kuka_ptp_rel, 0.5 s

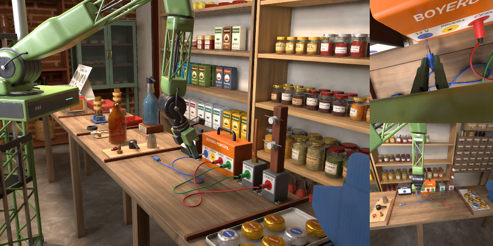R joints -5 58 129 -33 -31 -8, 735 124 45, 31 31 -90, 70 -71 0, 13. Torso joints 816. Base. Camera 1016 -1151 501, -24 94 -24, 97 25 0

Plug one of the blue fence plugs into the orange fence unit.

PTP_REL {A1 -1.87, A2 0.12, A3 -2.90, A4 -0.65, A5 1.84, A6 2.97}
GRIP(0.0)
